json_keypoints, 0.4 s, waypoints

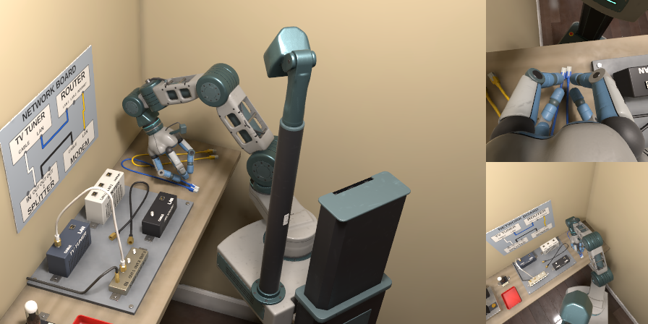R 454 127 55, -50 -33 -80, 8 91 -42, 23, tips 0 -21 157, 21 0 157, 0 21 157, -21 0 158. Base. Camera -910 912 1312, 64 -47 -61, -55 -83 7
{"arm": {"points": [514.4, 166.6, 151.1, 452.8, 108.1, 63.7, 456.1, 146.8, 46.0], "thumb": [0.0, -21.1, 157.5], "index": [20.6, 0.0, 157.4], "middle": [0.0, 20.6, 157.4], "ring": [-21.1, 0.0, 157.5]}, "base": [0.0, 0.0, 0.000]}

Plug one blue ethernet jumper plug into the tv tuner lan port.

{"arm": {"points": [514.0, 168.0, 148.0, 452.5, 108.8, 61.0, 455.8, 147.4, 42.9], "thumb": [0.0, -21.3, 157.6], "index": [20.5, 0.0, 157.2], "middle": [0.0, 20.9, 157.5], "ring": [-21.5, 0.0, 157.3]}, "base": [-0.1, 0.0, 0.000]}
